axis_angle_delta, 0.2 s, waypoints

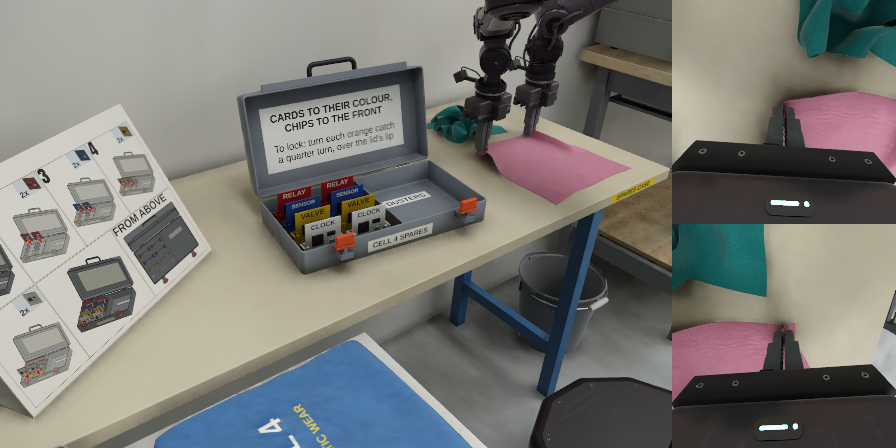R 567 -64 22, 1 0 -100, 9 -100 0, 3. L 545 122 34, 2 0 -100, 8 -100 0, 2. Base. Camera -406 1101 638, 73 -44 -53, -52 -86 0

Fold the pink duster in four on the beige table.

right position: -1.4 -0.3 2.0; rotation: -0.28 0.59 -0.76 0.9; gripper: 0.1
left position: -1.4 -0.3 2.0; rotation: -0.22 0.91 -0.35 1.5; gripper: 0.0
base: 0.0 0.0 0.0
